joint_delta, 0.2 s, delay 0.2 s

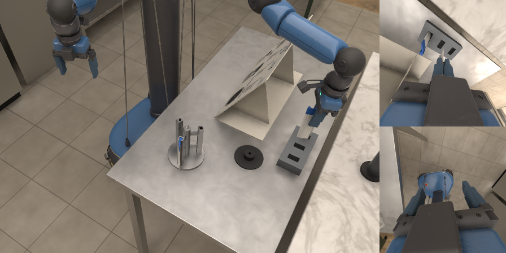R joints -7 1 114 0 -115 7, 426 -175 201, 0 0 -100, 0 -100 0, 94. L joints 42 37 55 6 -94 47, 511 571 170, 4 -10 -99, 100 -2 4, 6. Torso joints 843. Base. Camera 1229 249 934, -64 -5 -76, -11 99 3

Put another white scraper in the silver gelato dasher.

L451409720530452297494 B500500500
